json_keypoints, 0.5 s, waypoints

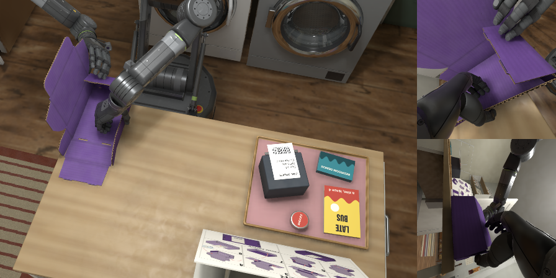R 442 -96 891, 97 7 -25, 9 79 60, 67, tips 14 7 124, 20 88 125, 4 88 125, -13 87 121, -28 89 109. L 560 11 844, -4 23 -97, -11 97 23, 42, tips 15 -19 124, 21 -75 126, 4 -76 125, -12 -75 122, -28 -77 109. Base. Camera 1189 370 1988, -48 -5 -87, -19 98 5
{"right": {"points": [325.7, -104.5, 920.8, 437.7, -130.3, 865.2, 445.8, -61.4, 917.5], "thumb": [14.5, 6.5, 124.4], "index": [20.3, 88.5, 125.2], "middle": [4.2, 88.5, 125.0], "ring": [-12.7, 87.0, 121.5], "little": [-27.5, 89.3, 109.0]}, "left": {"points": [565.5, -16.4, 960.5, 556.9, 40.4, 850.8, 563.7, -19.3, 836.7], "thumb": [14.8, -18.8, 124.0], "index": [20.9, -75.1, 125.6], "middle": [4.1, -75.9, 125.3], "ring": [-12.1, -75.3, 122.0], "little": [-27.7, -77.4, 109.4]}, "base": [0.0, 0.0, 0.000]}

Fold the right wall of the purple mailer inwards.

{"right": {"points": [348.7, -77.0, 937.3, 437.1, -126.6, 860.6, 464.5, -53.4, 890.4], "thumb": [14.7, 8.5, 124.3], "index": [20.5, 87.7, 125.1], "middle": [4.2, 86.2, 124.9], "ring": [-12.7, 82.1, 121.5], "little": [-27.5, 84.3, 109.0]}, "left": {"points": [563.7, -17.5, 951.0, 554.1, 45.0, 843.3, 561.8, -21.8, 826.1], "thumb": [15.8, -18.8, 124.0], "index": [21.6, -90.5, 126.4], "middle": [4.3, -75.9, 125.3], "ring": [-12.1, -75.4, 122.1], "little": [-27.7, -77.6, 109.4]}, "base": [0.1, 0.1, 0.000]}
